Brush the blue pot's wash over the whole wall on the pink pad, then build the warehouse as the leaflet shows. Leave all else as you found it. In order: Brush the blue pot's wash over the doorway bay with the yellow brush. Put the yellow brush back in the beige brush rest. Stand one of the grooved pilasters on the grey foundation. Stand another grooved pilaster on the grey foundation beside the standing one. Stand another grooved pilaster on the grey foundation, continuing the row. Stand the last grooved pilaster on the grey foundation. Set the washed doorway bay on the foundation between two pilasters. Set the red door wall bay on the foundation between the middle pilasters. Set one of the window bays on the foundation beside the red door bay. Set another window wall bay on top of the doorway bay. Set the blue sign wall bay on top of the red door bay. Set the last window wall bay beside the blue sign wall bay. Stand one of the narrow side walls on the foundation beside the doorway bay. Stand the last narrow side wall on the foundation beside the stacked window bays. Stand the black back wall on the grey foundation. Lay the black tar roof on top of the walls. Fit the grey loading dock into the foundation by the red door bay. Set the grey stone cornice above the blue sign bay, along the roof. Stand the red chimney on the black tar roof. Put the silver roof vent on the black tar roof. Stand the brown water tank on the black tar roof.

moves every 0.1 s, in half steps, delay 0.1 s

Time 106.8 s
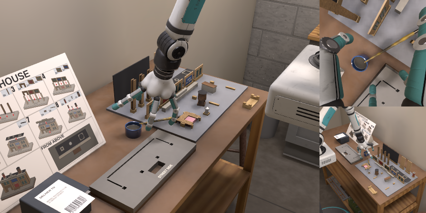C530 R494651510478596517554526420125t500429647i612464629m542557647r459557647l387463629e547498484

Rt500506500m494491500r506491500
Rt500507500m493491500r507491500
Rt500508500m493491500r507491500
Rt500508500m493491500r507491500
Rt500508500m493491500r507490500
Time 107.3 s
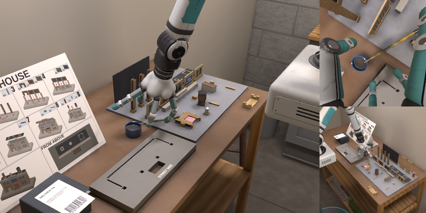C530 R494651510478596517554526420096t500439647i612464629m532544647r469544647l387463629e547498484

Rt500508500m493491498r507490497
Rt500508500m493490494r507490493
Rt500509500m493490490r507490489
Rt500510499m494491489r506491488
Rt500511495m494492491r506492492
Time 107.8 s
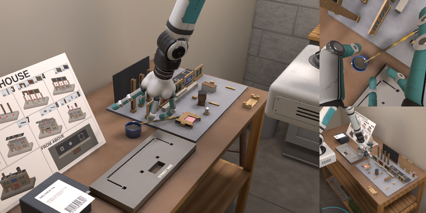C530 R494651510478596517554526420062t500452646i612464629m521529638r480528636l387463629e547498484

Rt500512491m494492495r506492496
Rt500511489m494492498r506491499
Rt500510491m496495499r503496500
Rt500510495m497495500r503496500
Rt500508498m498497500
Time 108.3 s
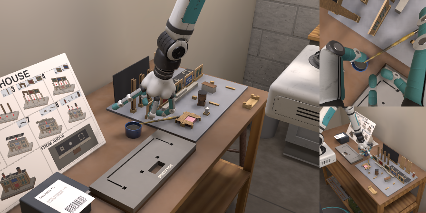C530 R494651510478596517554526420037t500468634i612464629m514520633r486519633l387463629e547498484

Rt500507499
Rt500505499
hold
Rt500503499i499500501m498498499r501498499l501500501
Rt500501500i501500500m499500500r500499500l501500500
